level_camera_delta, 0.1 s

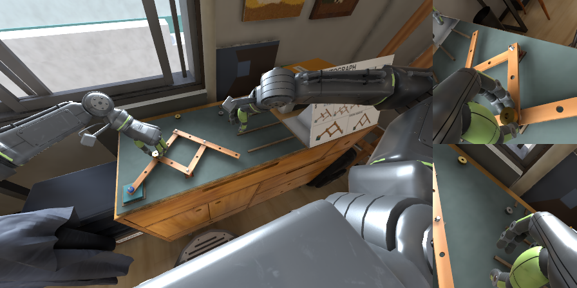R 78 361 378, 0 100 0, -36 0 93, 30, tips 15 24 124, 24 69 126, 6 69 125, -10 41 66, -21 39 59. L -225 440 309, 0 100 0, -100 0 7, 18, tips 16 -28 124, 24 -61 125, 6 -62 126, -10 -41 57, -22 -42 51. Base. Head -21 51. Camera 497, 0 78 63, 100 0 0

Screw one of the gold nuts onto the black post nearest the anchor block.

R500500500500500500499t500499500i500500500m500500500r500500500l500500500 L500500499500551500485t499485496i499505498m500508497r500498499l501501500 B500500500 E501500
